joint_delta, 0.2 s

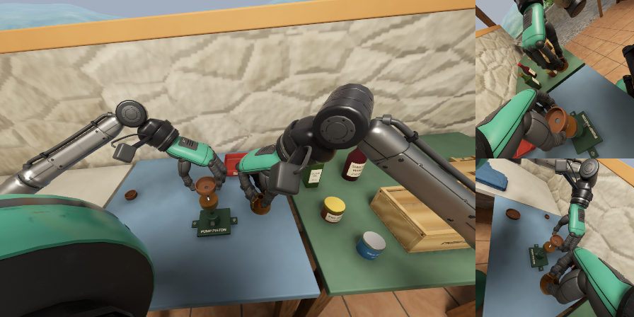R joints 74 5 -59 108 69 -86 5, 339 166 1023, 1 0 -100, 8 100 0, 10, tips 15 31 124, 21 53 126, 4 58 125, -13 51 122, -28 52 109. L joints -43 66 66 134 106 -77 -30, 331 315 991, 0 0 -100, -60 80 0, 48, tips 16 -17 124, 21 -81 126, 4 -81 126, -12 -74 122, -27 -76 109. Torso joints 235. Base. Camera 135 51 1301, 64 49 -60, 56 -83 -8

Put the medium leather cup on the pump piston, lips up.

R501500500500500499501490t499517495i500496499m500489494r501498499l500500500 L499495501501499498497485t501486498i500509499m500504499r500500500l500499500 B500500500
